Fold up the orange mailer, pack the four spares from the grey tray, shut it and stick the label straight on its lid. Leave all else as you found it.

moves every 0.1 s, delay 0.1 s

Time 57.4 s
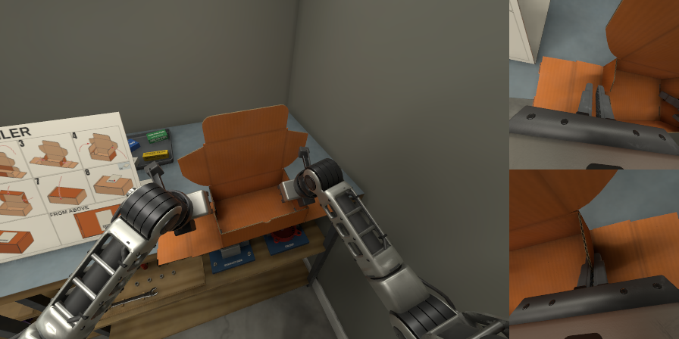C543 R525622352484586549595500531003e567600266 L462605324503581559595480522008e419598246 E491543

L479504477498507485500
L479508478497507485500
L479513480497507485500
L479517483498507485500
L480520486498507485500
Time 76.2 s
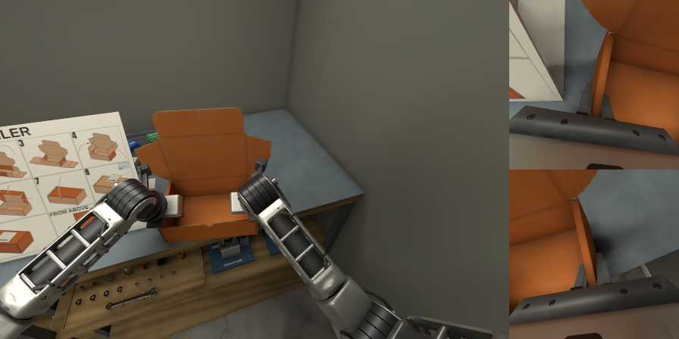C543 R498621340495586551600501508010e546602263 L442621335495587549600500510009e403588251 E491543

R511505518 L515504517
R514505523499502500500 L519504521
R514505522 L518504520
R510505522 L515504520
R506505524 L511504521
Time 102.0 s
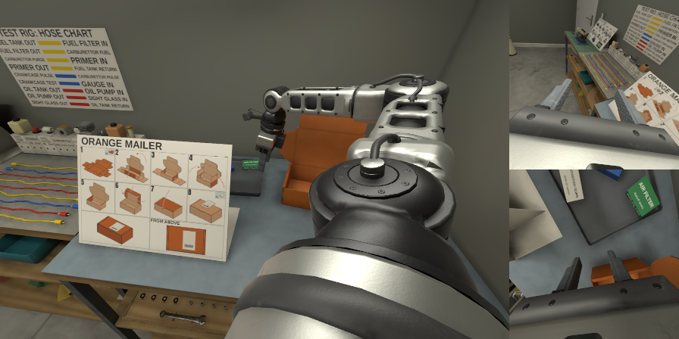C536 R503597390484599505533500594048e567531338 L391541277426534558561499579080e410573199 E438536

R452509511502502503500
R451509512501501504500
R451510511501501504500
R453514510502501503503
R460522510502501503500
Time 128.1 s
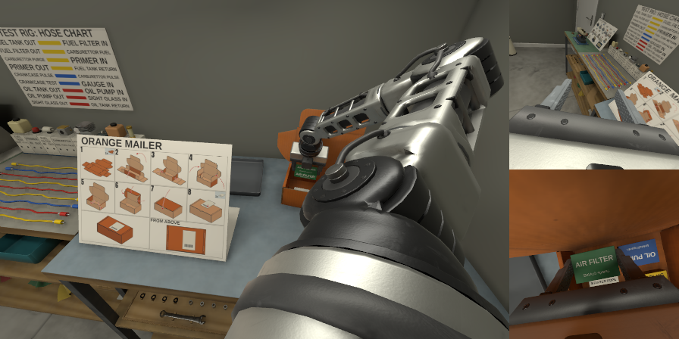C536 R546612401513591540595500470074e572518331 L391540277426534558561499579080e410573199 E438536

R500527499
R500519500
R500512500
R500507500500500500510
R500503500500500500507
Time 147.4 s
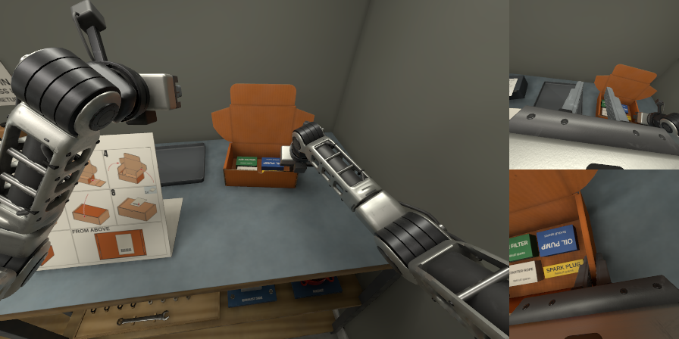C542 R533617382503588547600500495009e561576291 L456538350500534594600500500040e409572283 E500541

R500500487
R499500475500498500500
R499500470
R498500469500498500500
R498500469500497500500
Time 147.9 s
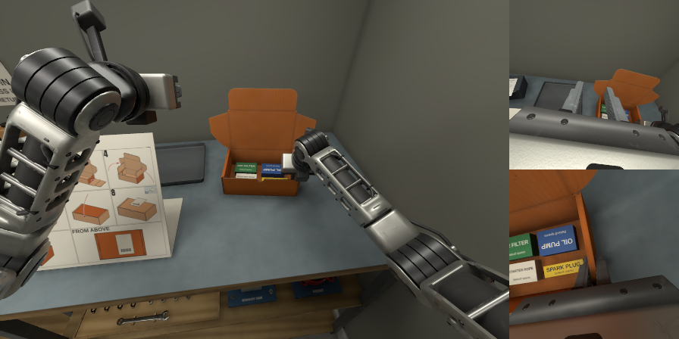C542 R532617371502588547600500497009e566582285 L456538350500534594600500499040e409572283 E500541

R499500469
R499500469500498500500
R498500470
R498500470500498500500
R498500469
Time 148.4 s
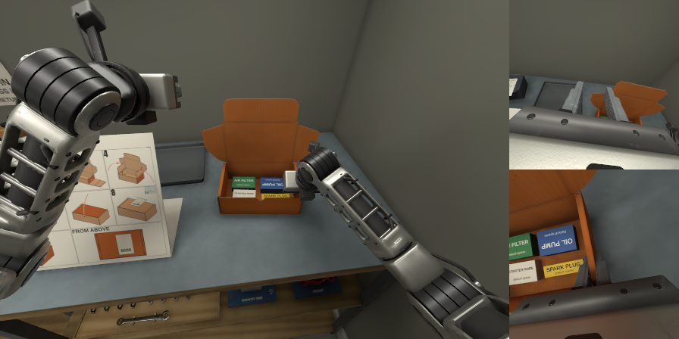C542 R532617354500588547600500500009e573590274 L456538350500534594600500500040e409572283 E500541

R498500469500498500500
R498500472500498500500
R499500483
hold
R500500500
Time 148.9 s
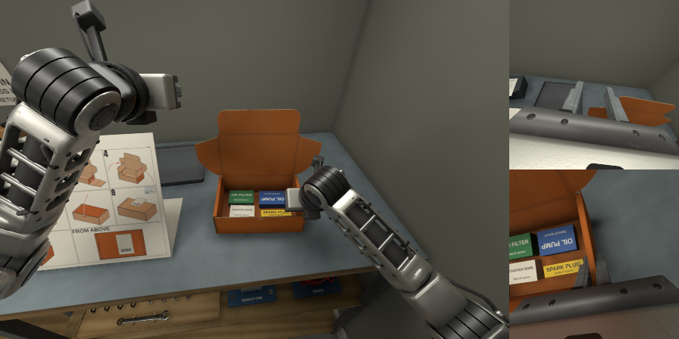C542 R531617341499588547600500503009e577594266 L456538350500534594600500500040e409572283 E500541

hold
B499500500
B490500500
B475500500
B461500500
B454500500
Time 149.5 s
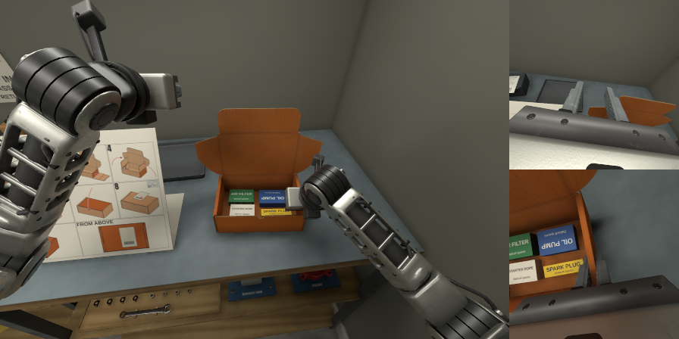C542 R531616341499588547600500503009e577594267 L456538350500534594600500500040e409572285 E500541

B457500500
B467500500
B483500500
hold
hold
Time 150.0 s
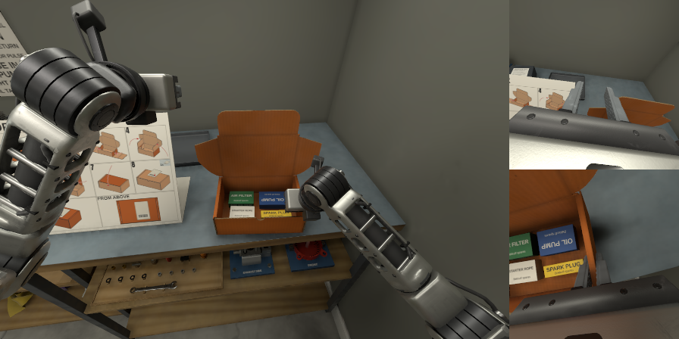C541 R531617341499588547600500503009e577594266 L456538350500533594600500500040e409572284 E500541

hold
hold
hold
hold
R500500500500500500521
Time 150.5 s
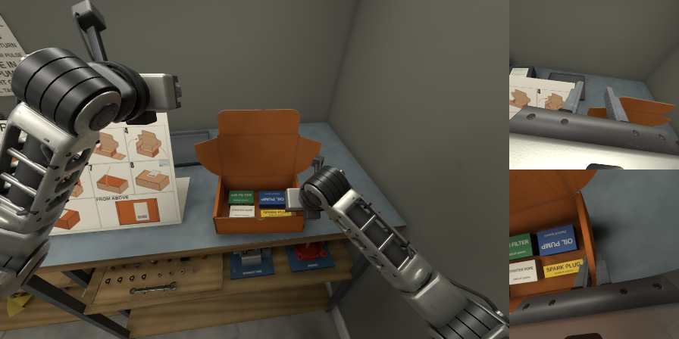C542 R531617341498588547600500503009e577594266 L456538350500534594600500500040e409572283 E500541

hold
hold
hold
R500494500 L500501501499502501500
R501474501 L501505503496507504500
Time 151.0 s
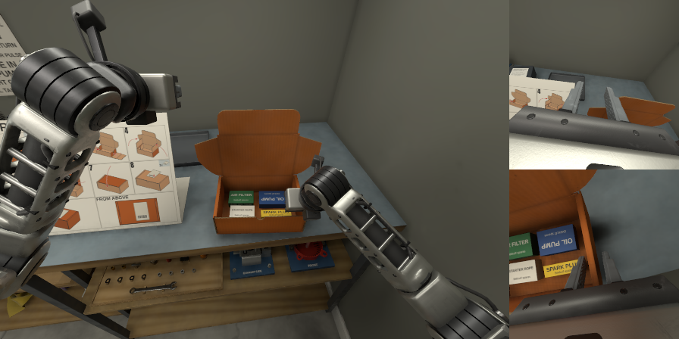C542 R531616341498588547600500503030e577594266 L456538350501534594600500499040e409572283 E500541

R501460501500498500500 L502509506493512506500
R500464501501491501500 L502509507493514507500
R500473502502485502500 L503510506493515507500
R501477503502483502500 L503510505492515507500
R501479503501483502500 L502510505492514508500
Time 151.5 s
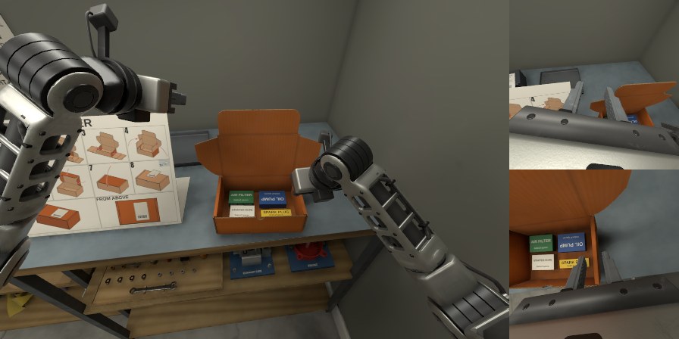C542 R531599342489587548598502519030e579590271 L458543353518547587596511475040e405570282 E500541

R501479503501483502500 L502509506492514508500
R502479503502483502500 L502510506492514507500
R504479504502483502500 L502510505493514507500
R505481505502483501500 L501510505492514507500
R506482506502483501500 L501510505492515507500
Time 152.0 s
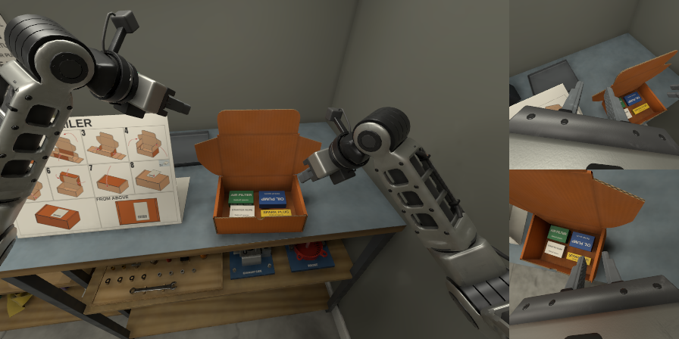C542 R532587344471585544587504550030e585584275 L459549357531562572583518448040e402565283 E500541

R507483507501483502500 L501510505492515507500
R508483508501483502500 L501510504492514508500
R509483508502483502500 L501510504493514508497
R511485508502483502500 L501510505493514507500
R512487509502483502500 L500509505492514507500
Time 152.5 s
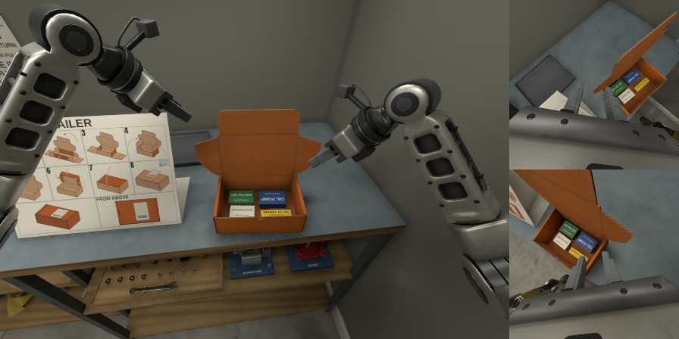C542 R537578348455582534565504576030e590577279 L459554359539577551563519424037e404559287 E500541

R512489511502483502500 L500509504492514508500
R512492512502483502500 L500509504492514507497
R513495514502483502500 L500510504492514507500
R512496515501483501500 L499510505493514508500
R511497515501483501500 L499510504493514508500
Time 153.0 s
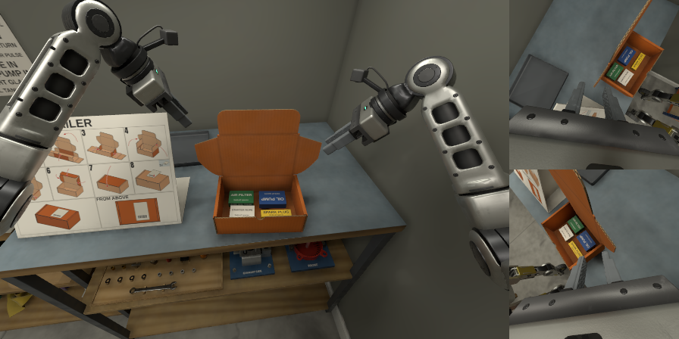C542 R544573354442579520537504593030e591570284 L459560362538588528537513408034e409553294 E500541

R510497515502483502500 L500510503493514507497
R510497516502484502500 L500510502493514507500
R508500517502484501500 L500512501493513508500
R502508516502485501500 L502516501493512507500
R498512514502488501500 L503517501494509505500
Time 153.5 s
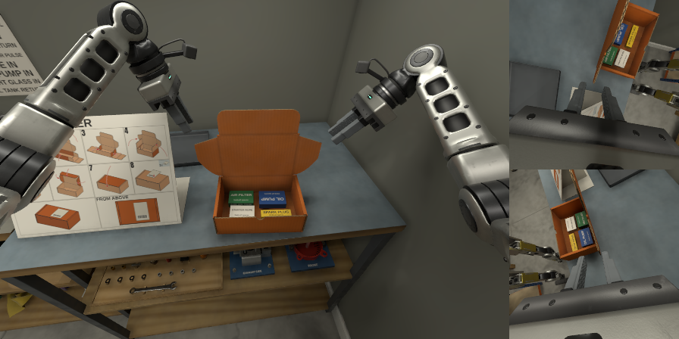C542 R549572363436577502505502600030e586558294 L459566363529596506510503401031e417545299 E500541

R498508508501494500500 L501510500497505503500
L500502500
hold
hold
hold
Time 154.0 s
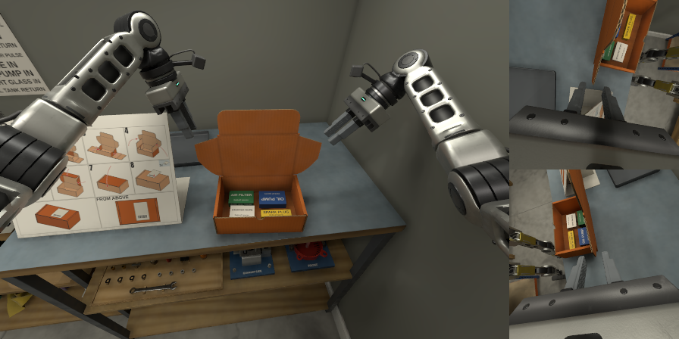C542 R548575366436577498497501600030e582552298 L460569363526597500503499400031e422544301 E500541

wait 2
L500501501
R499500501
hold
R500500500
hold
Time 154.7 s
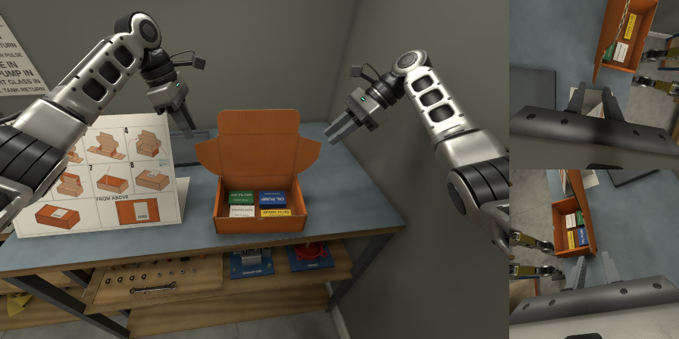C542 R548575366436577498497501600030e581552298 L460570363526597500503499400031e422544301 E500541

R496505499 L503508500
R490512499501499500492 L506520500501499500491
R484521499 L508530500
R479526499 L509534500
R483520499 L507526500
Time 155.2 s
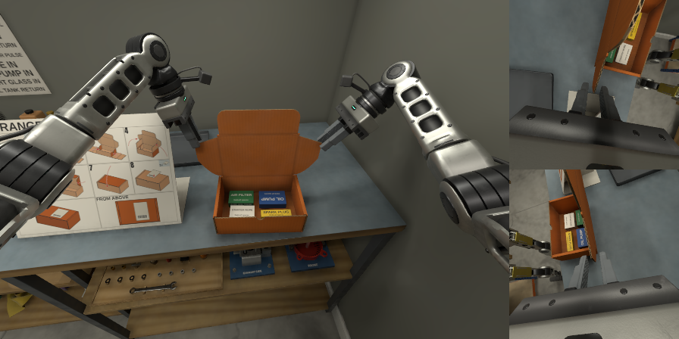C542 R543582366436577498496500600022e580556297 L462579363526597501504500400022e422549300 E500541

R492508500 L503511500
R499501500
R501500500500500500478 L500499499500500500478
hold
R500500500
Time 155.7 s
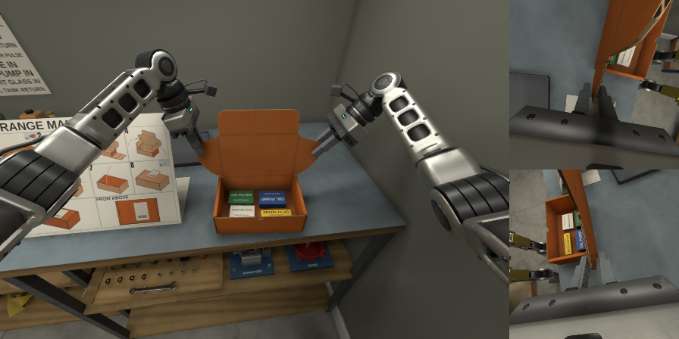C542 R539586366436577498496500600005e578559296 L464584363526597501504500400003e422552299 E500541

hold
hold
R500500498501505500500 L500500498500494500500
R500500495502513500500 L500500494501487500500
R500500492502517501500 L501501491502483500500
R499500491502518501500 L501501491501483500500
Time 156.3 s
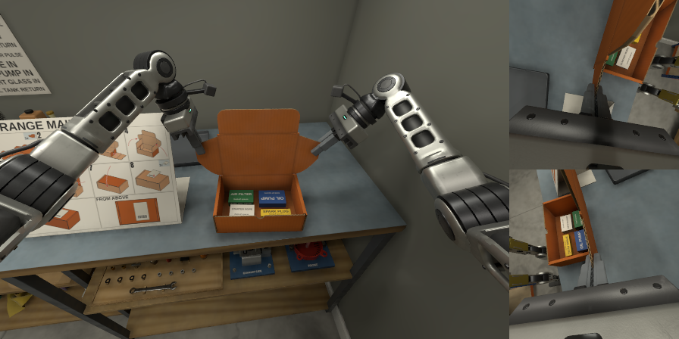C542 R539586364436577505506499600002e581564293 L464584362526597505514501401002e420554298 E500541

R499500492502518501500 L502501492501483500500
R498501492502517501500 L502501492501482499500
R498501492502517501500 L503501492501482499500
R497501492501517501500 L503501492501483499500
R497501493501518501500 L504501492501483499500
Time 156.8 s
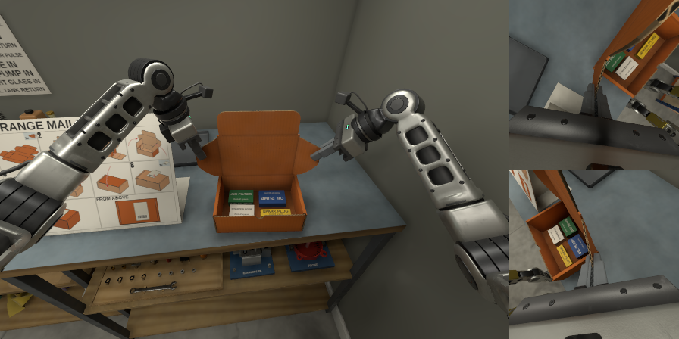C542 R538586360441575529539495592002e588576281 L465584357523596517545505411002e415561294 E500541

R496501493502518501500 L504501493501482499500
R496501493502517501500 L504501493501482499500e497505496
R496501494502517502500 L505501493501483499500
R495501494502517502500 L505502494501483499500
R495501494502517502500 L505502494501483499500
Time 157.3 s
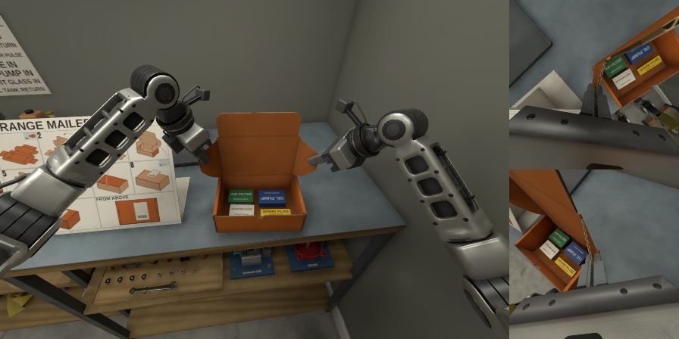C542 R536586356452573550568494574002e589584273 L467585353518595527572506431002e414565291 E500541

R494501494502517502500 L506502494501483498500
R494501495502518502500 L506502495501482498500
R494502495502517502500 L506502495501482498500
R494502496502517502500 L506502496501483498500
R494501496502517502500 L506502496501483498500
